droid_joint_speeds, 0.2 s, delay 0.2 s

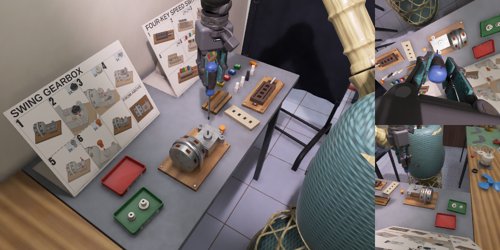R joints 132 23 87 107 -49 -92 -57, 518 79 293, -1 0 -100, 63 77 -1, 31. Torso joints 395. Camera 190 639 761, 41 -56 -72, -81 -59 0

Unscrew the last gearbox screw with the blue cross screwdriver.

[0.35, -0.05, -0.34, 0.03, 0.25, 0.22, 1.55, 1.00, -0.003]
